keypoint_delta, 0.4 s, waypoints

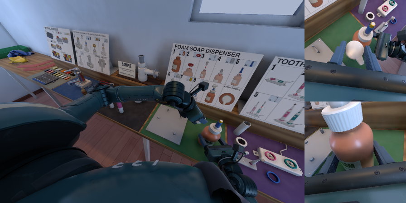R 291 492 253, -3 27 96, 100 -1 4, 75. L 212 353 273, 69 72 11, 16 0 -99, 43. Base. Camera 548, 0 69 72, 100 0 0

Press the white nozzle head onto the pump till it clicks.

R501499501509502499488502499 L556454468501501548481501524 B500500500
